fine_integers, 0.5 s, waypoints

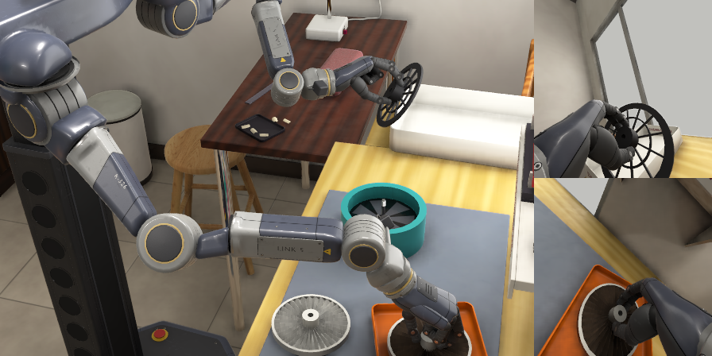R 717 -159 43, 0 0 -100, 98 19 0, 25, tips 15 26 124, 24 67 125, 6 65 125, -10 43 56, -22 42 51. L 516 395 196, 78 24 -58, -34 -61 -72, 32, tips 14 -22 124, 24 -68 125, 6 -69 125, -10 -43 56, -22 -42 51. Base. Camera 818 -1032 972, -33 75 -57, 93 36 -6
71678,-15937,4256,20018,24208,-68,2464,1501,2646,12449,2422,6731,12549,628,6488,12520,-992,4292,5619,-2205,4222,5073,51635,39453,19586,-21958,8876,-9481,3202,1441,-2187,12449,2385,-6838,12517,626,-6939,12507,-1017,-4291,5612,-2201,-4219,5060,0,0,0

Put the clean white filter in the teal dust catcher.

67327,-16171,9310,19886,24269,25,5028,1504,1376,12428,2423,7942,12551,632,7912,12519,-981,4068,6416,-2094,3878,5704,51602,39432,19644,-21956,8872,-9490,1724,1556,-3871,12056,2235,-5929,12285,630,-6206,12281,-1050,-4233,5571,-2163,-4223,5044,-6,-2,0
